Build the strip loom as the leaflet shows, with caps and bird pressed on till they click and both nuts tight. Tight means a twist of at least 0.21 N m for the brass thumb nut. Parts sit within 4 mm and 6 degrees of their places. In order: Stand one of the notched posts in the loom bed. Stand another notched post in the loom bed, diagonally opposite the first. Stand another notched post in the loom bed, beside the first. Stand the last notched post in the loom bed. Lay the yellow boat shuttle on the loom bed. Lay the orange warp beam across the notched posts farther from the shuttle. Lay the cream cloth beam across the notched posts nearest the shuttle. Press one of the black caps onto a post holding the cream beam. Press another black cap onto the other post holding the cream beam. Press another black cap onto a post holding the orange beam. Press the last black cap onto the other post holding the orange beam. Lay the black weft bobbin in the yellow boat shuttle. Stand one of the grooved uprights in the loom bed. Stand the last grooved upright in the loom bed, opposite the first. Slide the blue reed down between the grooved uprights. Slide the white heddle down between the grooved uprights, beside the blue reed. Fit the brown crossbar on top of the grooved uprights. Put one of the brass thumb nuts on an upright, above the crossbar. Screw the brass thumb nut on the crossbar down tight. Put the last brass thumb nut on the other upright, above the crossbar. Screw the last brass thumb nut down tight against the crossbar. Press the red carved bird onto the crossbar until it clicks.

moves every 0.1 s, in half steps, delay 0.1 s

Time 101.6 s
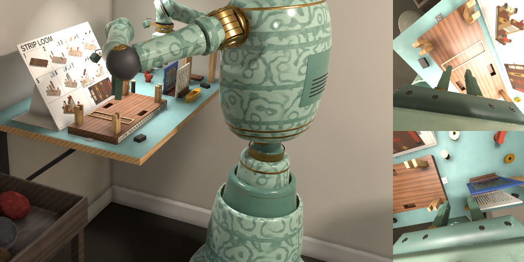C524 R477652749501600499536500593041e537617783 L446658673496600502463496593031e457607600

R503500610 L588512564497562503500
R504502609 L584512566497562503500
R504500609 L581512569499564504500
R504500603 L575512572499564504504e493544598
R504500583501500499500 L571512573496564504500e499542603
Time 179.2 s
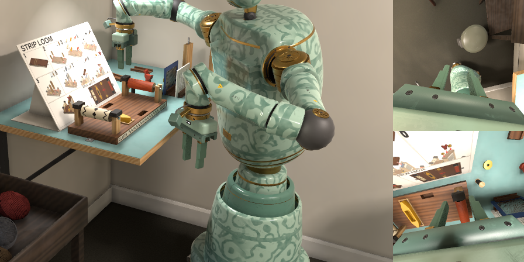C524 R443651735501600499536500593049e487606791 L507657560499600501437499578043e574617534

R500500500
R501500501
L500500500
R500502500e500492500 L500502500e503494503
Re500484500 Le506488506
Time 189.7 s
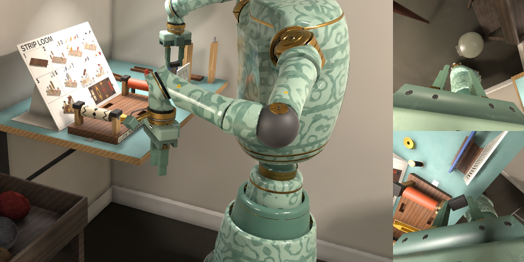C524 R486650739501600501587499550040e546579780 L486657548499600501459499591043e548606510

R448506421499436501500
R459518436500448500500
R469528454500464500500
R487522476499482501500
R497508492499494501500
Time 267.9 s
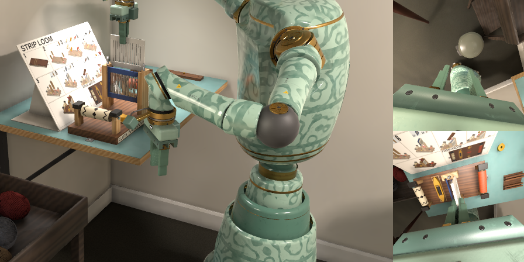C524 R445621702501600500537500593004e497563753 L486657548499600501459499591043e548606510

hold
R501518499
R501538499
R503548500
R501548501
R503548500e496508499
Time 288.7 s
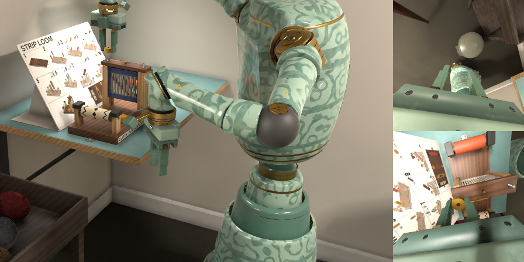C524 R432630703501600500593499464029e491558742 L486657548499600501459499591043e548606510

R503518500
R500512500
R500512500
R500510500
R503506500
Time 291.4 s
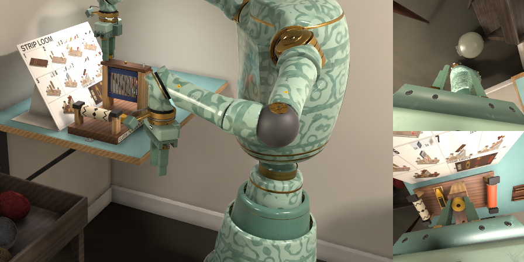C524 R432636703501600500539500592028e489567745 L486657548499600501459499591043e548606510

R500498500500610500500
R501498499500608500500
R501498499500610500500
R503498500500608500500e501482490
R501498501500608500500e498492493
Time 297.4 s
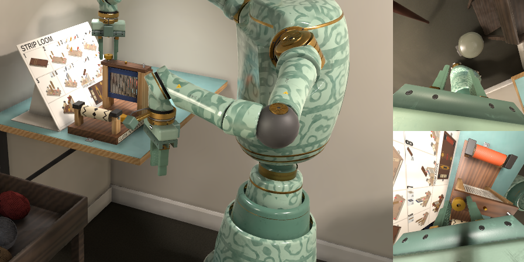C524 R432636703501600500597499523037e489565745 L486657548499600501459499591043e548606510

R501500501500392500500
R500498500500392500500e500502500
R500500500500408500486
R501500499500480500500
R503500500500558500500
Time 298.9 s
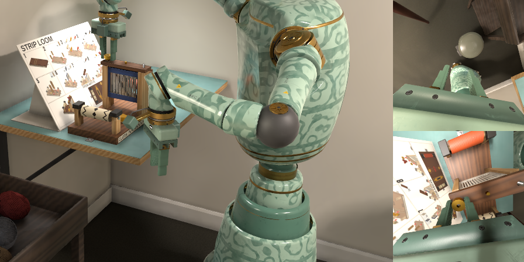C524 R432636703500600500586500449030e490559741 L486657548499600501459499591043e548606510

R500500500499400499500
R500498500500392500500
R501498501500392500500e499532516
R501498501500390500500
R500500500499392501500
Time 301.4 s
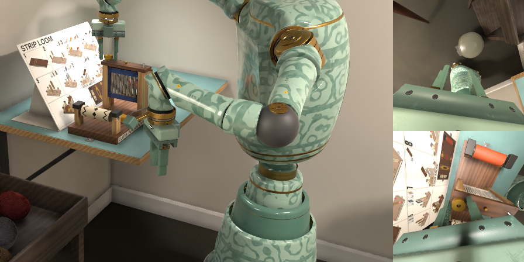C524 R432636703501600500597499523037e489565744 L486657548499600501459499591043e548606510

R503500500500392500500
R501500501500392500500
R501498501500406500486e501496499
R501500499500480500500
R501498499500558500500
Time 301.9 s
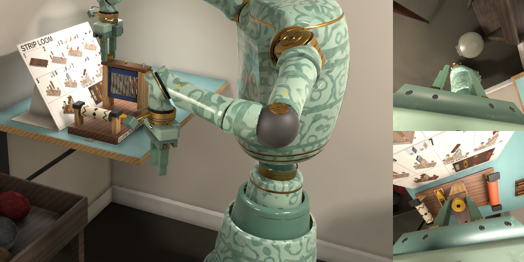C524 R432637703501600500538500592032e489568746 L486657548499600501459499591043e548606510

R501498499499600501500
R500498500499610501500
R500500500500608500500
R500500500500608500500
R503500500500608500500e498486490
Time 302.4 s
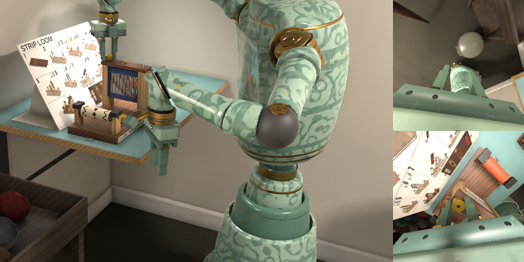C524 R432636703500600500592500540028e489561742 L486657548499600501459499591043e548606509

R503500500500608500500e500494497
R501500501500608500500e497500497
R500500500500602500500e499504501
R500498500499564499500
R500498500499524499500e499508504
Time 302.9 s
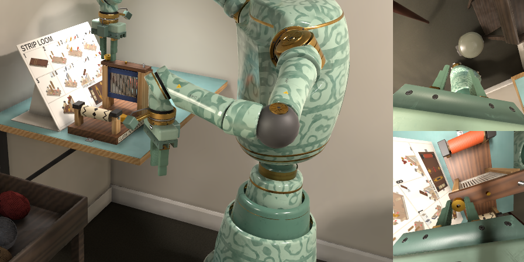C524 R432637703500600500585500447028e490559741 L486657548499600501459499591043e548606510

hold
hold
hold
R503500500
R503500500500476500510
R503498500500434500509
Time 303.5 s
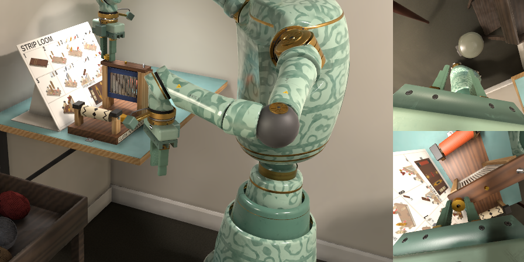C524 R432637703500600500579499438028e489560742 L486657548499600501459499591043e548606510

R500498500500404500500
R500498500500392500500
R500500500500392500500
R501500501500390500500e498532514
R501500501500392500500
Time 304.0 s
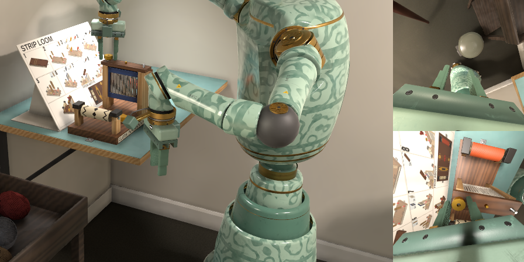C524 R432636703500600500599500513037e489565744 L486657548499600501459499591043e548606510

R501500501500394500500e500512506
R501498499500392500500e500502500
R501498499500392500500e500500500
R500500500500438500486
R501498501500524500500
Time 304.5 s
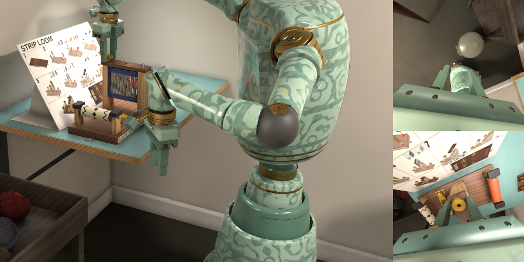C524 R432637703501600500544500590037e489568746 L486657548499600501459499591043e548606510

R503500500500584500500
R501500499500608500500
R500500500500610500500
R501500501500610500500
R501500501500608500500
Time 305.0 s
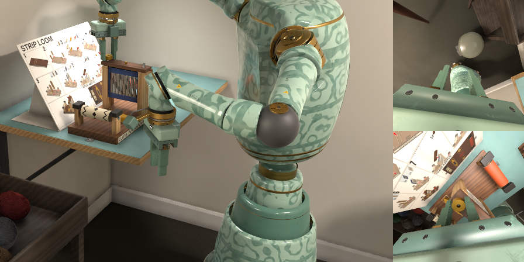C524 R432636703500600500587500549029e489563743 L486657548499600501459499591043e548606510

R501500499500608500500e500480486
R501500499501608499500e501490493
R500500500500608500500e500500500
R501500501500562500510
R501500501499476499508e496522510
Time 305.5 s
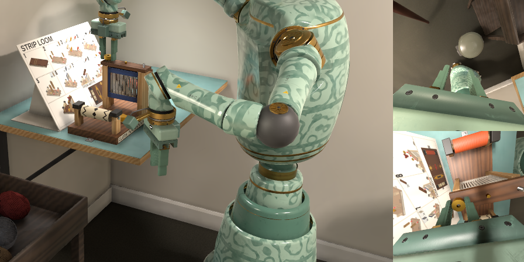C524 R432636703500600500589500454029e490559741 L486657548499600501459499591043e548606510

R500500500499416499500
R500500500500394500500
R500498500501392501500
R503498500500392500500
R501498501500392500500e499532516
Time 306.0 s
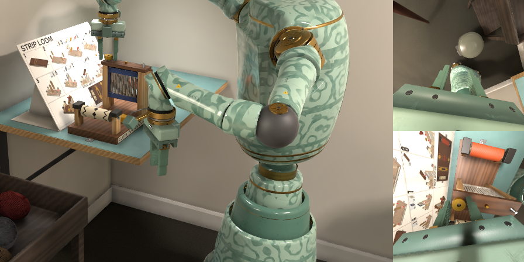C524 R432637703501600500599499513037e489564744 L486657548499600501459499591043e548606510

R500500500499392501500e500516508
R500500500499392501500
R501496499500392500500e500500500
R501500501500440500486
R500500500500522500500
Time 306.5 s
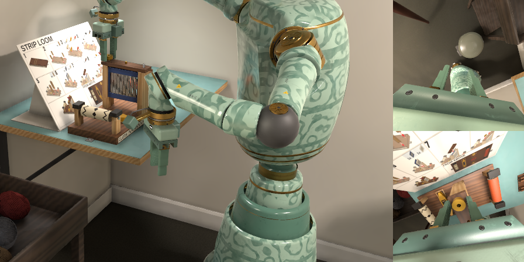C524 R432636703501600500544500590037e489568746 L486657548499600501459499591043e548606510

R501502501500584500500
R500500500500606500500
R501500499500610500500
R501500499500612500500
R501500501500610500500
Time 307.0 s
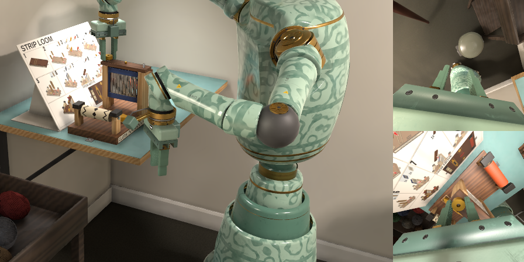C524 R432636703500600500587500550029e489563743 L486657548499600501459499591043e548606510

R501500501500608500500e500484489
R500500500500606500500e497498494
R500500500500608500500e500500500
R500500500499560499510
R501500499499478499508
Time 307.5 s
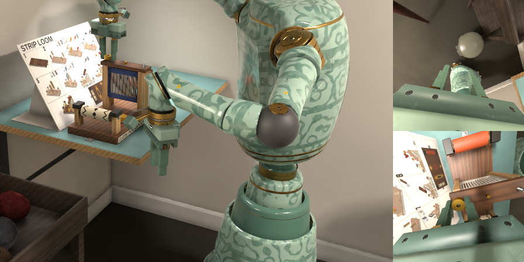C524 R432636703500600500589500455029e490559741 L486657548499600501459499591043e548606510

R501500499500416500500
R500500500500394500500
R501498501500392500500
R501498501500392500500e500530517
R501500501499390501500
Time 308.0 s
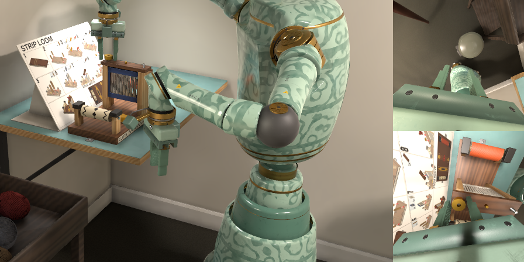C524 R432636703501600500599499513037e489563743 L486657548499600501459499591043e548606510

R500500500499392501500
R500500500500392500500e500508503
R500498500500392500500
R501498499500440500487e501490496
R501500501500524500500
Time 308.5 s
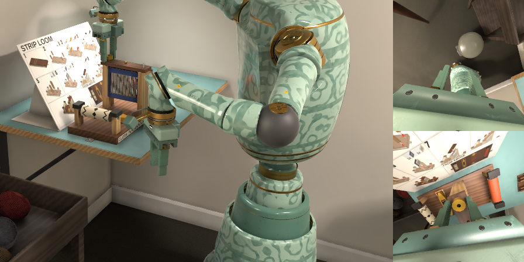C524 R432636703501600500543500590037e489568746 L486657548499600501459499591043e548606510

R501498501500584500500
R501498501500606500500
R501498499500610500500
R501498499500610500500
R501498499501608499500e501476484
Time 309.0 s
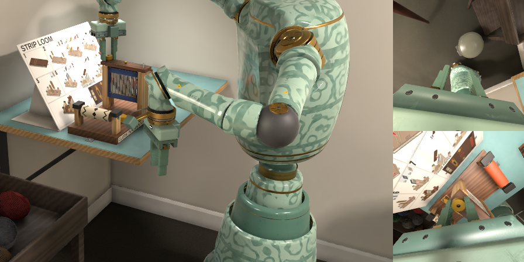C524 R432637703501600499587500549028e489562743 L486657548499600501459499591043e548606510

R501498501501608499500e500490492
R501498501501608499500e499502499
R503498500500608500500e499504501
R503498500500586500500e502502504
R503498500500544500500
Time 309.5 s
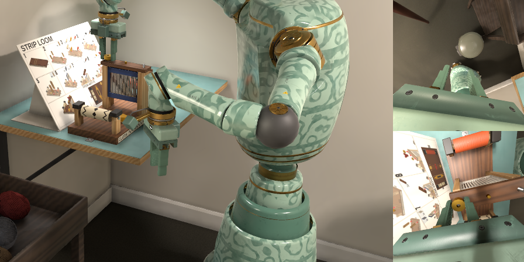C524 R432637703500600500589500455028e490559741 L486657548499600501459499591043e548606510

hold
hold
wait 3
R501496499
hold
hold
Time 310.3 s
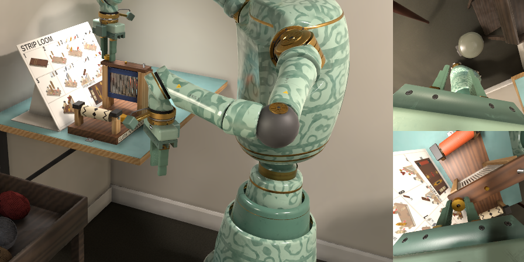C524 R432637703500600500579500439028e490559741 L486657548499600501459499591043e548606510

hold
R503498500499458499510
R503498500499414499509
R501498501500394500500e496532516
R499498501500390500500
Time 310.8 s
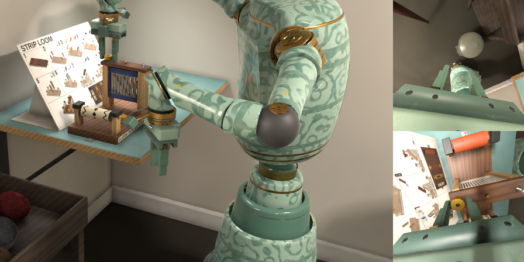C524 R432636703501600499596499473037e489561742 L486657548499600501459499591043e548606510

R500500500500390500500
R501500501500394500500
R503500500500392500500
R500498500499392501500
R501500501499394501500e501498501
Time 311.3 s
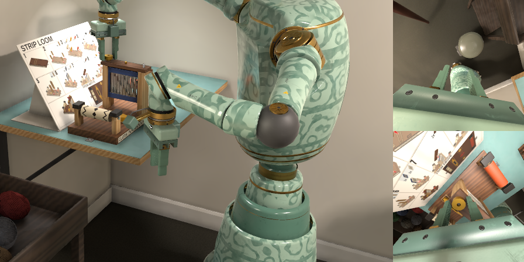C524 R432636703501600500575499566037e489568745 L486657548499600501459499591043e548606510

R503500500500406500486
R501498499500478500500
R500498500500558500500
R500498500500602500500
R501498499500608500500
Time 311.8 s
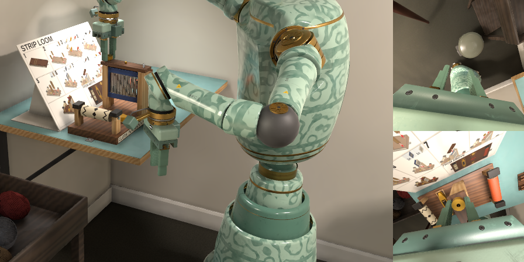C524 R432636703501600500561500579028e489566745 L486657548499600501459499591043e548606510

R501498499500608500500e501476487
R501500501500608500500
R501500501501608499500
R503498500501610499500e500488492
R501498499501608499500
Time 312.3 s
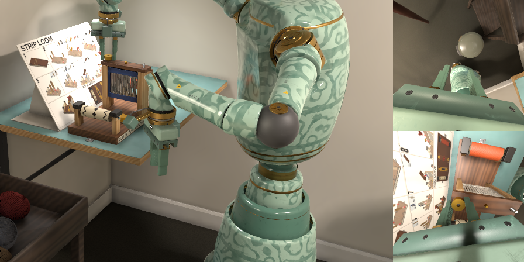C524 R432636703500600500600500492028e490559741 L486657548499600501459499591043e548606510

R501498501500594500510e499500499
R501498501500520500508
R503498500499442499500
R500500500499400499500
R500500500500392500500e496534516
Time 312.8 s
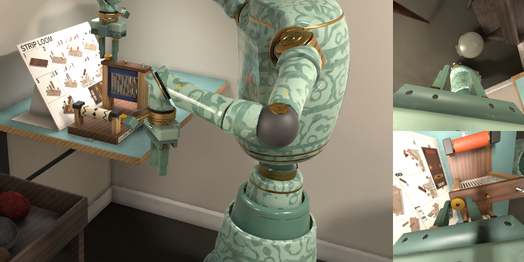C524 R432636703501600500597499474036e489560742 L486657548499600501459499591043e548606510

R500498500500392500500
R501498501499392501500
R501498501499394501500
R503500500500392500500
R500500500500392500500e499508501
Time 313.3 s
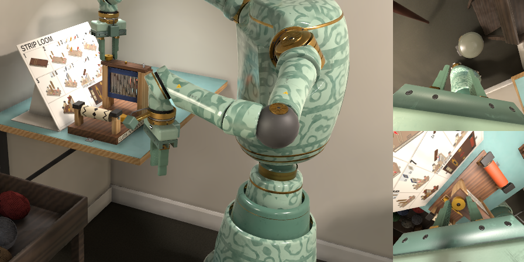C524 R432636703501600500575500566036e489567746 L486657548499600501459499591043e548606510

R500500500500406500487e501494499
R501498499500480500500
R501498499500558500500
R500498500500600500500
R500498500500608500500
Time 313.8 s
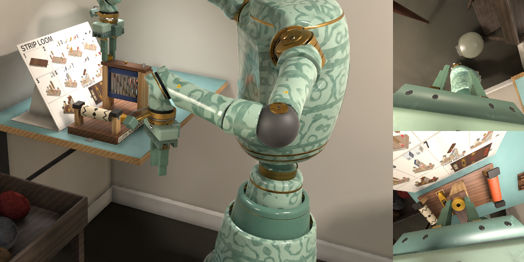C524 R432636703501600500562500579029e489566745 L486657548499600501459499591043e548606510

R503498500500608500500
R503500500500610500500
R503498500501606499500e500480486
R501498501501608499500e497494492
R501498501501608499500e497502497
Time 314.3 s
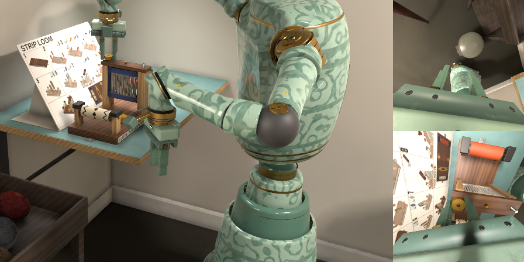C524 R432636703500600500600500492029e490559741 L486657548499600501459499591043e548606510

R503498500500592500510
R501498499500520500508
R501498499500442500500
R501500501500400500500
R500500503500392500500e496536518
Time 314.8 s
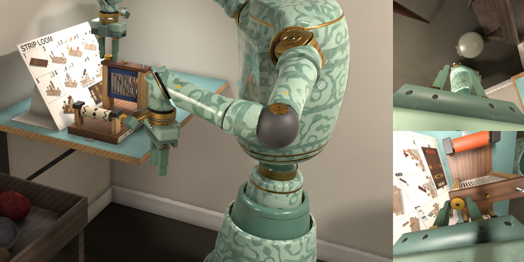C524 R432636702500600500596500474037e490559742 L486657548499600501459499591043e548606510

R500500503500392500500
R500500500500392500500
R501498499500392500500
R501500499500392500500
R501500501500392500500e499512504
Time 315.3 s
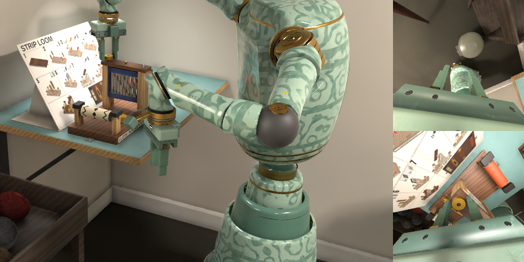C524 R432636702501600500575500566037e489567745 L486657548499600501459499591043e548606510

R501500501500408500486e501494499
R500498500500480500500
R501498499500558500500
R501498499500600500500
R501498499500608500500
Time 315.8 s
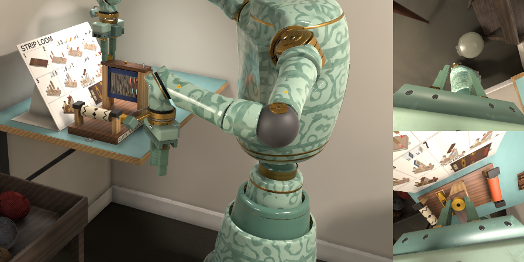C524 R432636703501600500562500579028e489565745 L486657548499600501459499591043e548606510

R501498501500608500500
R501498501500608500500
R501498501501608499500e501484490
R501498499501608499500e500494494
R501498499501608499500e500498497
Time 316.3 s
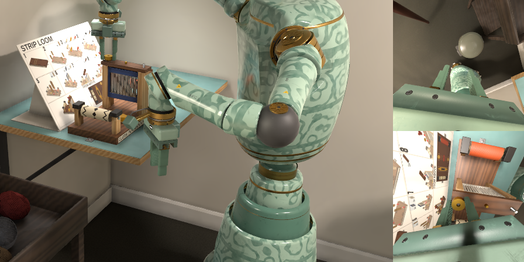C524 R432636703501600499600499492028e490559741 L486657548499600501459499591043e548606510

R503498500500600500500e500504503
R501498501500564500500
R501498501500526500500
hold
hold
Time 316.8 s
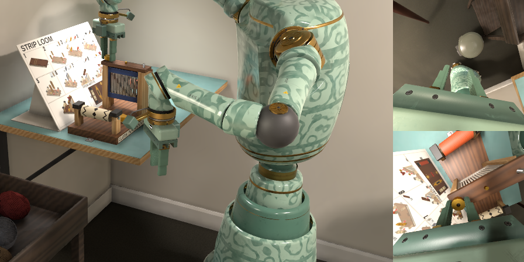C524 R432637703500600500579500438028e490559741 L486657548499600501459499591043e548606510

R501498499500456500510
R501498499500412500508e496530516
R501498501500394500500
R500500503500392500500
R500500500500392500500
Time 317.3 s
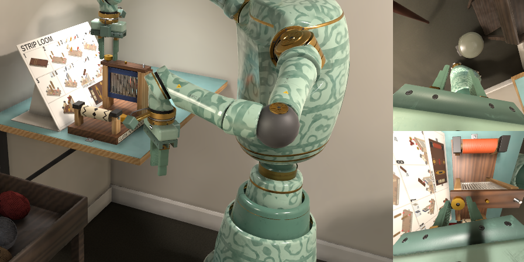C524 R432636703500600500600500493036e489563744 L486657548499600501459499591043e548606510

R500500500500392500500
R501498501500390500500
R501498501500392500500
R503500500500392500500e500502500
R501500499500406500487
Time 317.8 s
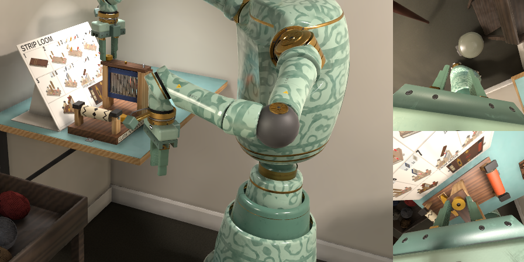C524 R432636703501600500560500580036e489568746 L486657548499600501459499591043e548606510

R501498499500480500500
R500498500500560500500
R501498501500600500500
R501498501500610500500
R500498500500610500500
